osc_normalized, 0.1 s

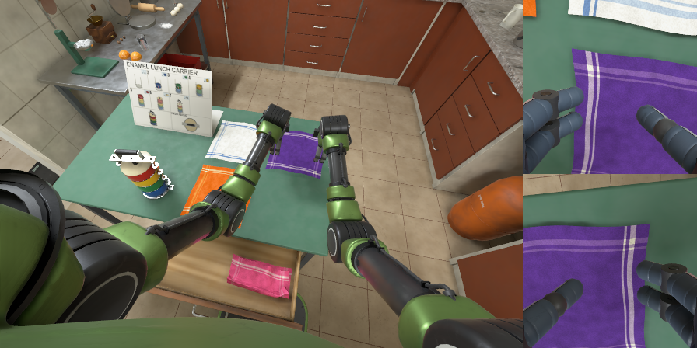R 693 -107 925, -1 0 -100, -100 0 1, 43, tips 0 -31 146, 12 30 147, -12 30 147. L 695 73 926, -1 0 -100, 100 -1 -1, 43, tips 0 31 146, 12 -29 147, -12 -30 147. Base. Camera 103 14 1653, 52 11 -85, 21 -98 0

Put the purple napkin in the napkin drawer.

[0.083, -0.005, -0.003, 0.000, 0.000, 0.000, 0.31, 0.000, 0.000, 0.000, 0.000, 0.000, 0.000, 0.000, 0.000, 0.000, 0.082, -0.005, -0.003, 0.000, 0.000, 0.000, 0.30, 0.000, 0.000, 0.000, 0.000, 0.000, 0.000, 0.000, 0.000, 0.000, 0.000, 0.000, 0.000]
